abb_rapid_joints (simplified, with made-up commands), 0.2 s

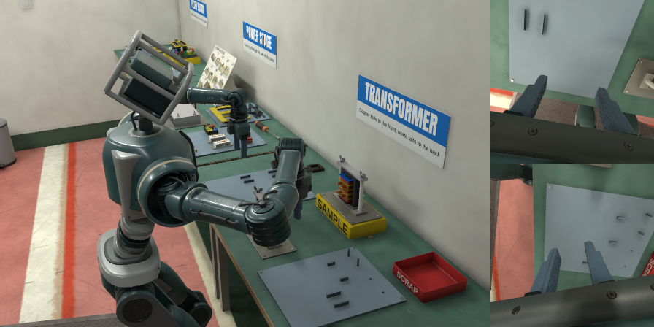R joints 106 65 -92 123 -77 96 129, 363 -255 1026, 0 0 -100, 93 35 0, 34. L joints 103 66 -96 114 -83 93 47, 406 296 997, 0 0 -100, 0 -100 0, 67. Torso joints 379. Base. Camera -149 -1358 1776, 29 85 -43, 94 -34 -4
T_ROB_R: MoveAbsJ [106.3,64.7,-92.3,123.4,-77.3,96.5,128.5], v10, fine, tool0;
T_ROB_R: g_MoveTo 34.5;
T_ROB_L: MoveAbsJ [103.2,66.1,-96.1,113.8,-82.6,93.4,47.5], v10, fine, tool0;
T_ROB_L: g_MoveTo 67.3;
Set_torso [378.8];
Set_base [0.0,0.0,0.0];

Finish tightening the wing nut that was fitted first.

Stop;
